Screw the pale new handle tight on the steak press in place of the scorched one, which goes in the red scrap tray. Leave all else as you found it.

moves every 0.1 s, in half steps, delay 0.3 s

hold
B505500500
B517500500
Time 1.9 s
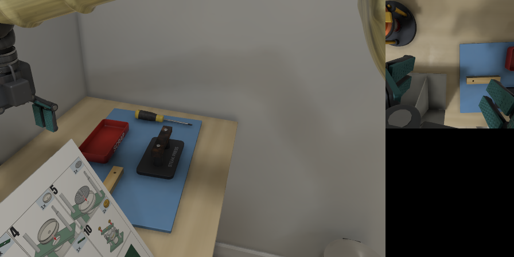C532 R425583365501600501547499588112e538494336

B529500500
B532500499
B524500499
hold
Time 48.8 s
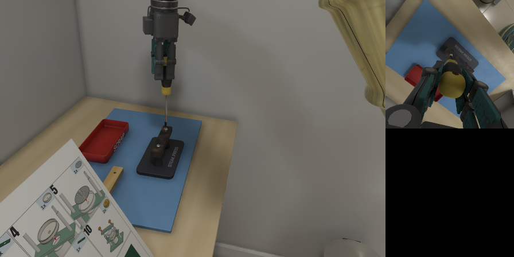C532 R484572439500600500526500403031e529489331

R502506499
R502514499
R502518499
R502514499500492500500
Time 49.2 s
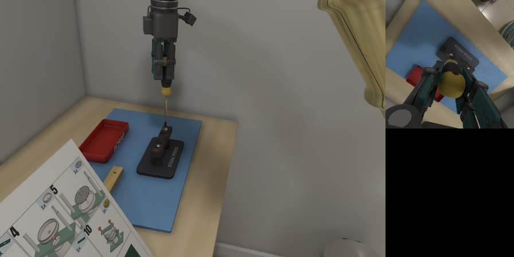C532 R484572439500600500524500403031e529489330

R500510494500452500500
R502510490500408500500
R505510490498386501500e563460533
R508510491497382503500e571460542
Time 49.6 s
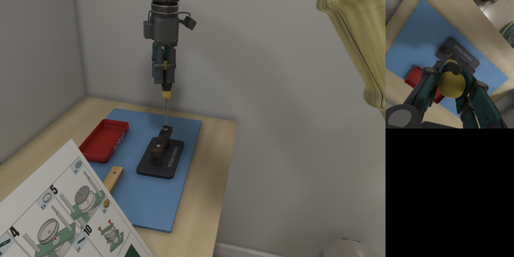C532 R484574439500600500527500404031e529489331

R509510492497382503500
R510510494497382500500
R510510496497382500500
R513508499496382501500
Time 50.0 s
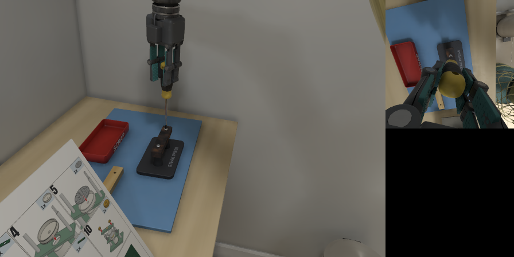C532 R486574437500600501586500449031e541482336

R513508502497380503500
R511508506497382503500
R507508508497382500500
R505508509497382500500
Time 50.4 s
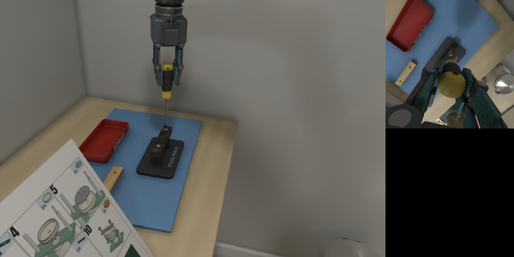C532 R488574436501600501594499533031e558475348

R505508512497382503500
R503508513497382503500
R499508514496380501500
R495508512497380500500
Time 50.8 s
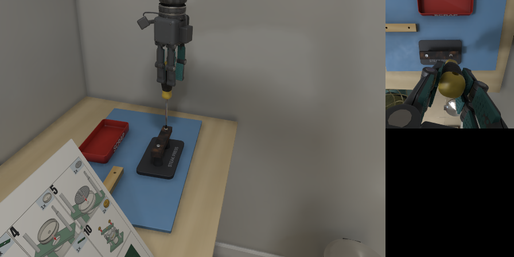C532 R490574438501600502534498594031e574474363

R492508509498382501500
R491508508500382503500
R489508509498382501500
R487506506500382503500
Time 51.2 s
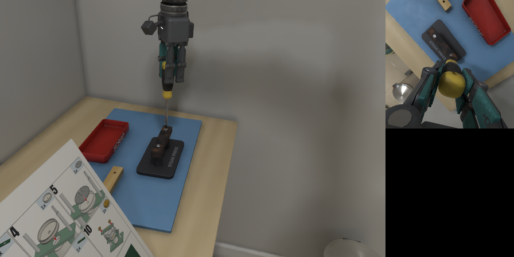C532 R490574441501600501449500586031e588480382

R487504503500384503500
R487500501501392504500
R492488499501430504500
R497476500501482504500
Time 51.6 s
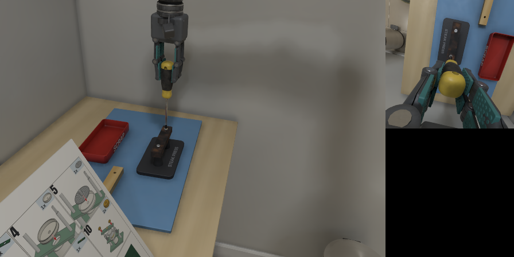C532 R488574442501600500404501526031e595490397

R506478498500544503500
R510490496498592501500
R510500496499612498500
R510500494499614498500
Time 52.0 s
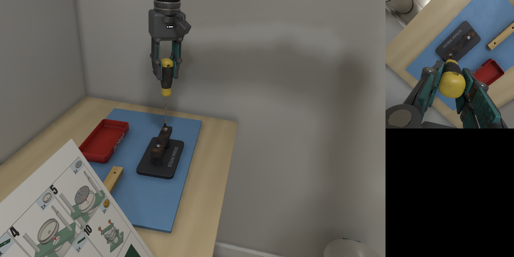C532 R486572443500600500406500467031e599495403

R511498491500616497500
R509498489500618497500
R506498489499618498500
R504500489499616498500
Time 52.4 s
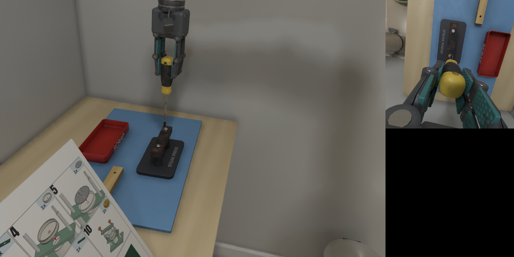C532 R488572442499600500409500541031e595487392

R501500489499616498500
R497500487500614497500
R495498488500616497500
R495498491500616497500
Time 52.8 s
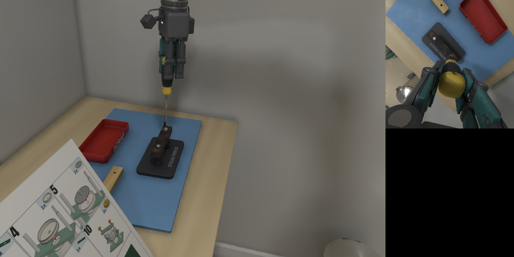C532 R490571440500600500475500597031e586478376

R493500492500616500500
R492500494500616500500
R492500497499616498500
R492498499500616497500
